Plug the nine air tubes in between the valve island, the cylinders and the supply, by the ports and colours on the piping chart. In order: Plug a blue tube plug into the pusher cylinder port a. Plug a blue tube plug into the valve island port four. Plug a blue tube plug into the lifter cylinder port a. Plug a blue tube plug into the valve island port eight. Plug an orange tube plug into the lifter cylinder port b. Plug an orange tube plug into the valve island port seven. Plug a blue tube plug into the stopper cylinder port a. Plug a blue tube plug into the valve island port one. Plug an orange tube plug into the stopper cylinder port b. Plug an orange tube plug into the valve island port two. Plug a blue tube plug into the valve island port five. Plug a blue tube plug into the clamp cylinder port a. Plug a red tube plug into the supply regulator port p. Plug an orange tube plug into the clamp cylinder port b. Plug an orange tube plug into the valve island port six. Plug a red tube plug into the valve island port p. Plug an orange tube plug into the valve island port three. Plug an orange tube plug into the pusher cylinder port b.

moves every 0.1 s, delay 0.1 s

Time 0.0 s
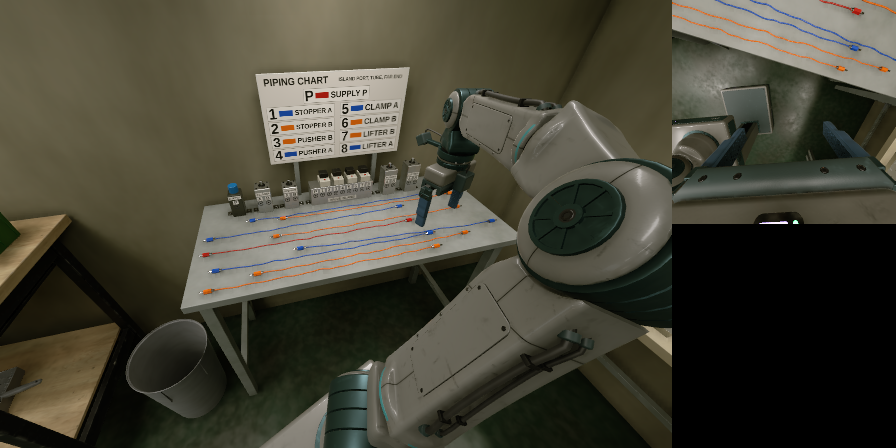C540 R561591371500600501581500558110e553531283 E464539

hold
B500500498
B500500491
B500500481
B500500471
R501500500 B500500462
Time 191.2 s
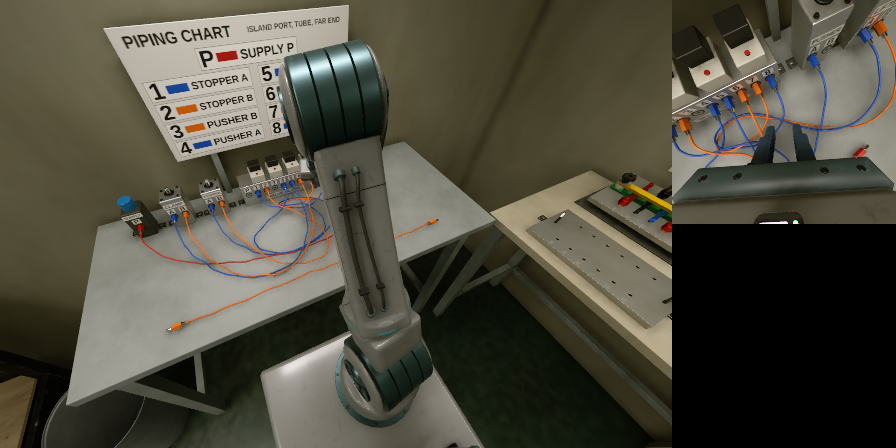C550 R491636409499590543600500502024e501529316 E476549

R526501489500520500500
R525501489499520500500
R525501489499520500500
R525502489500519499500
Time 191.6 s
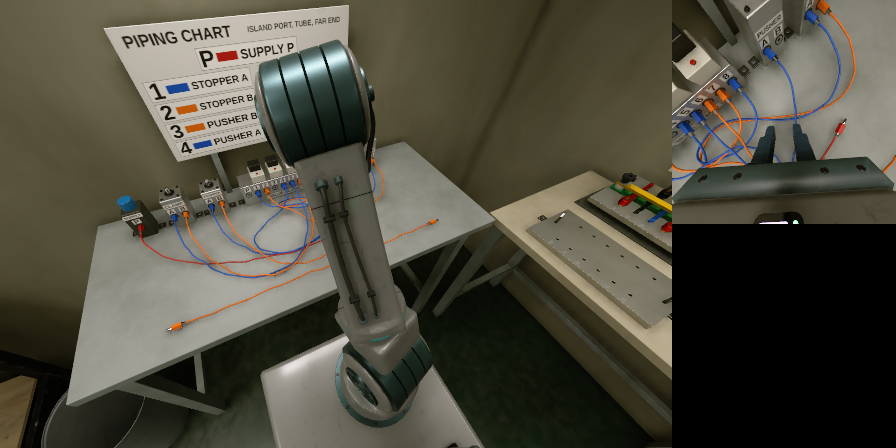C550 R501637405511591541597500474024e497529312 E476549

R525502488500519499500
R525503489500520500500
R525503489500520500500
R525505490500520500500
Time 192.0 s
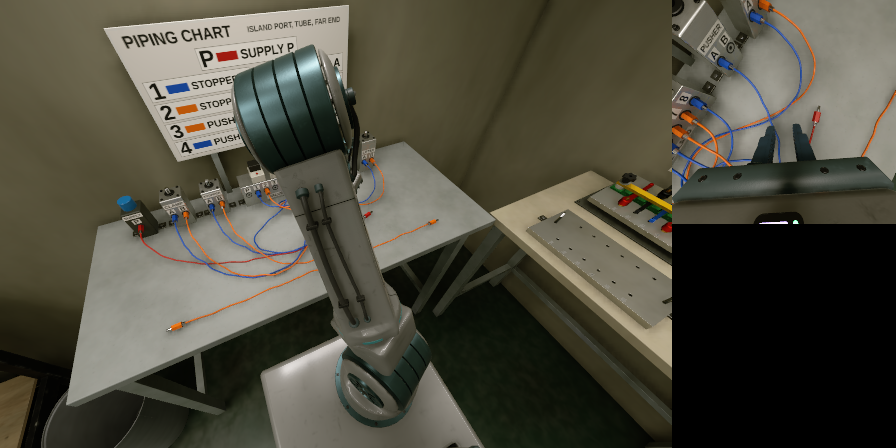C550 R512638400522591536585500448024e492529310 E476549

R525507490500519499500
R526512492500518499500
R525516493500515500500
R519517496500509500500
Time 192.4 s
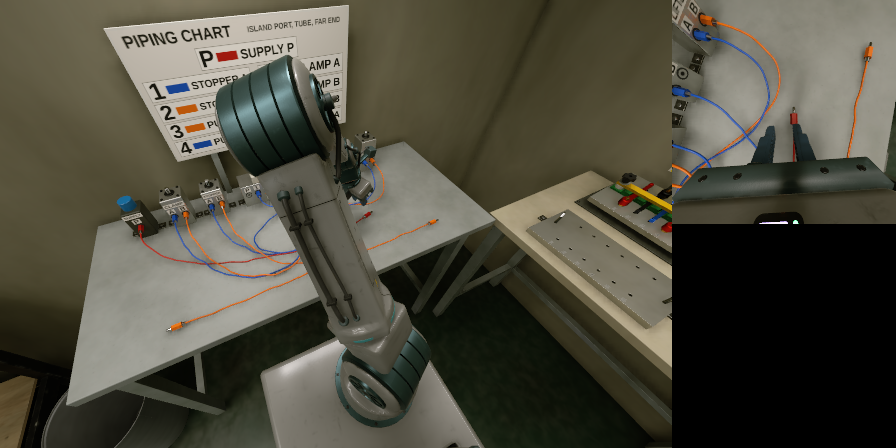C550 R522642396531590529568500427024e487532312 E476549

R512515498500504500500
R506511500
R503508501
R501505501
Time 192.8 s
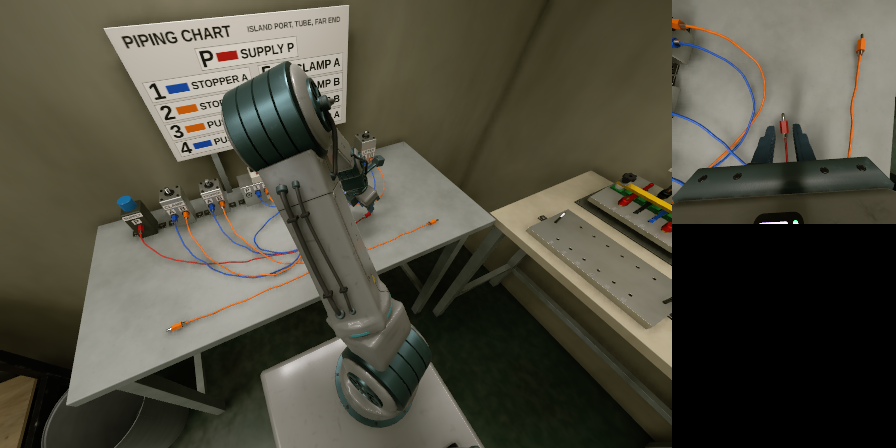C550 R527647395533590527564500423024e486535317 E476549

R500503501
hold
hold
hold
R501510500499499500500
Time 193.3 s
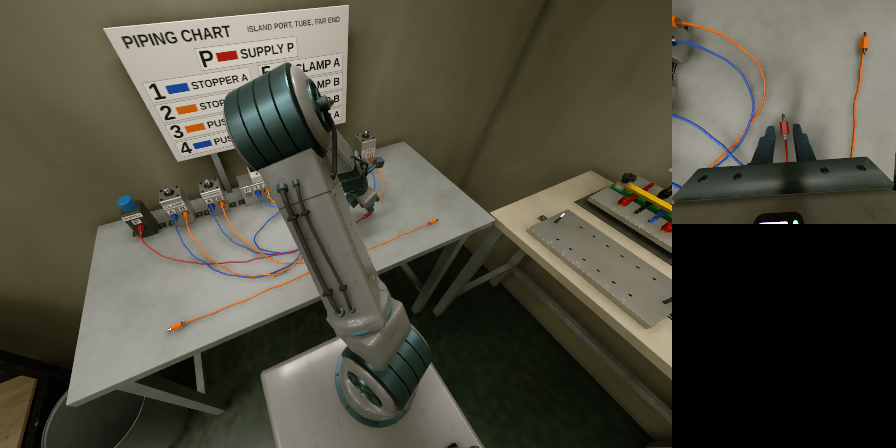C550 R527649396533591527564500423024e486536319 E476549

R501520501499498500500
R501522501
R500516500
R500510499
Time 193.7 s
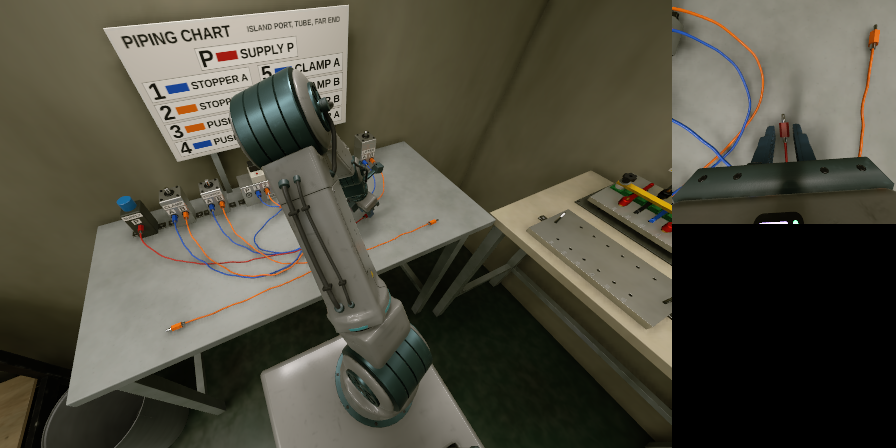C550 R527655396532591527565499424024e486538323 E476549

R500506500
hold
R500501500
R500501500500500500475
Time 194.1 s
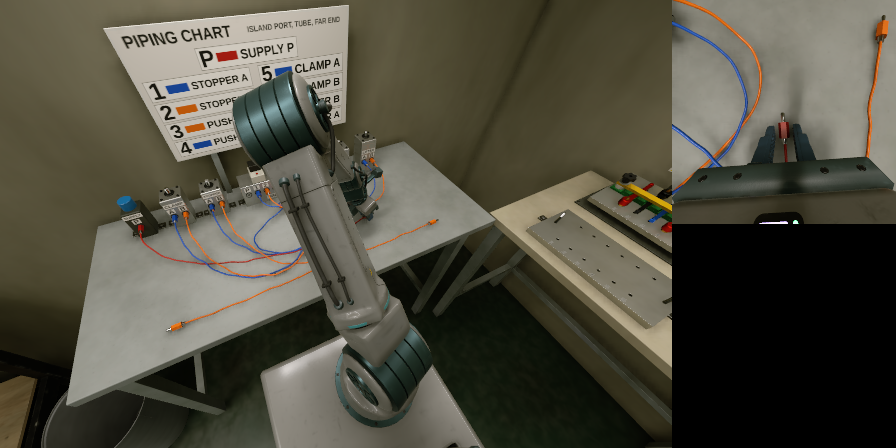C550 R527658396532591527565499424024e486540325 E476549

hold
hold
hold
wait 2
R497487498500499500500
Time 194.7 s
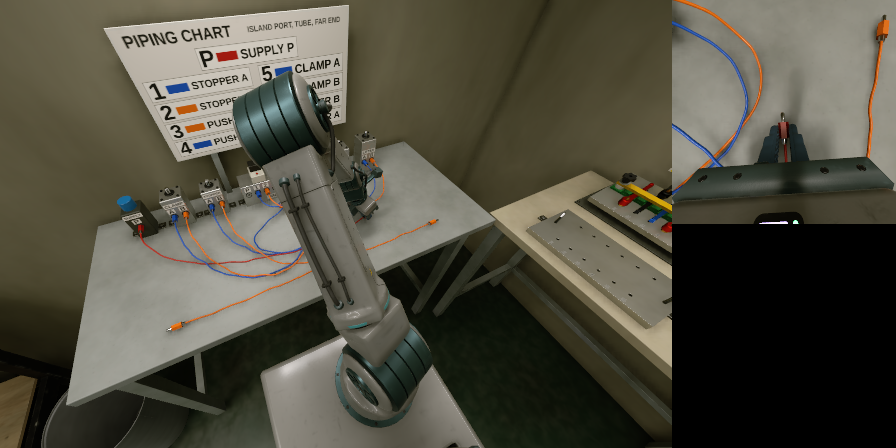C550 R527658396532591527565500424013e486540325 E476549

R492474496500498500500
R483462494500494500500
R475460494500489500500
R466468494500484500500
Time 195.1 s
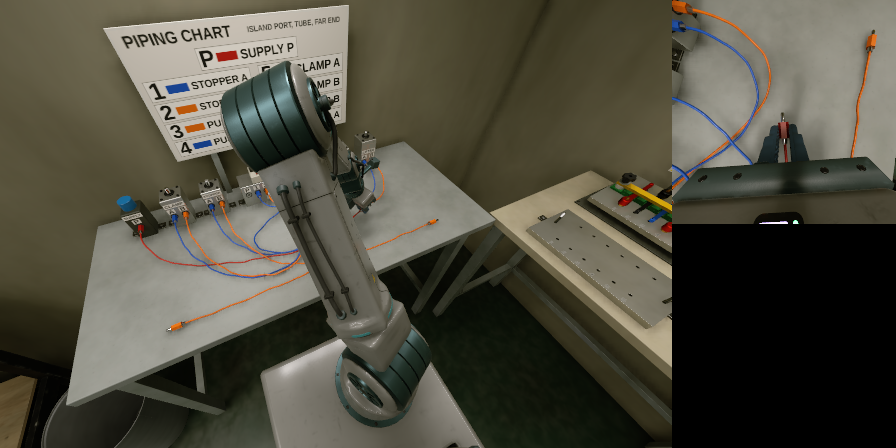C550 R522646394530591529570500429013e486535317 E476549

R460479494500481500500
R456490496500480500500
R454496496499480500500
R453499495499480500500
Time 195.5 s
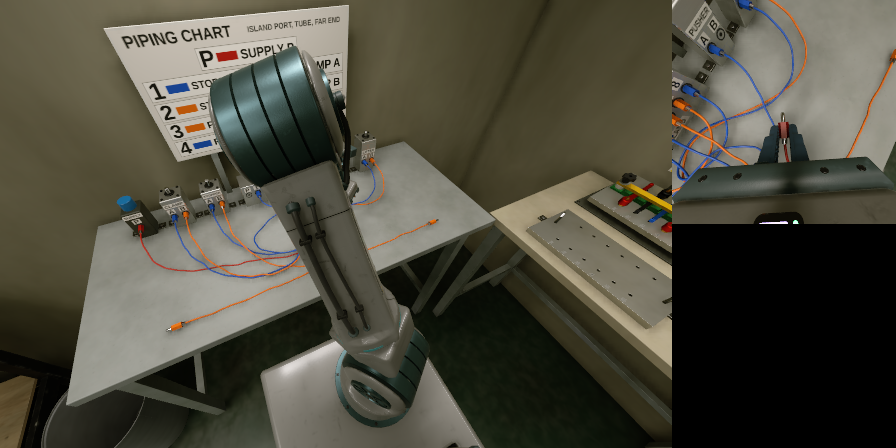C550 R506638392521591537587500450013e490528305 E476549

R453500495500480501500
R453499495500480501500
R454499496500480501500
R453499496500480500500
